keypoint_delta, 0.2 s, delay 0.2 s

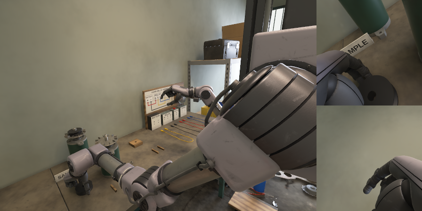R 30 222 841, -73 64 23, -62 -76 19, 22, tips 15 21 124, 23 72 125, 5 44 74, -11 40 66, -27 37 60. L -377 540 565, 3 100 3, 78 -1 -62, 73, tips 15 -1 125, 24 -90 125, 5 -90 125, -11 -40 66, -27 -38 60. Base. Camera 556, -2 29 96, 100 6 0

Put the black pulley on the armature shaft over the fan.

Rt500500500i500500500m500500500r500500499l500500500 L500500500490500508510500492t500496500i500508500m500508500r500500500l500500500 B500500500
